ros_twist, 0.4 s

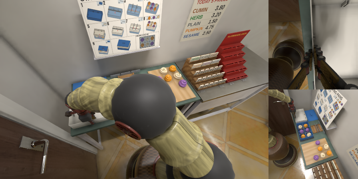R 308 448 45, 0 1 -100, 97 24 0, 2. Base. Camera 47 195 768, 57 -2 -82, -3 -100 0

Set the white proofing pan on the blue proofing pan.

twist: {linear: {x: 0.002, y: -0.012, z: 0.149}, angular: {x: 0.00, y: 0.00, z: 0.00}}
gripper: {position: 0.000}
cmd_vel: {linear: {x: 0.000, y: 0.000}, angular: {z: 0.000}}
